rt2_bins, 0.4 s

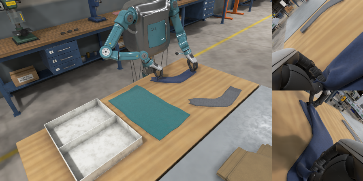R 300 -168 823, 0 0 -100, 80 60 0, 0, tips 15 44 123, 21 55 125, 6 54 124. L 417 108 822, 0 1 -100, -100 -6 0, 0, tips 11 -46 120, 22 -55 124, 3 -58 124. Base. Camera 1220 -1058 1594, -67 48 -57, 63 77 -8

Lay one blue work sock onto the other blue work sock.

0 127 128 127 128 128 128 255 128 128 128 128 127 128 128 128 128 127 128 128 128 128 128 255 128 128 128 128 128 128 128 128 128 128 128 128
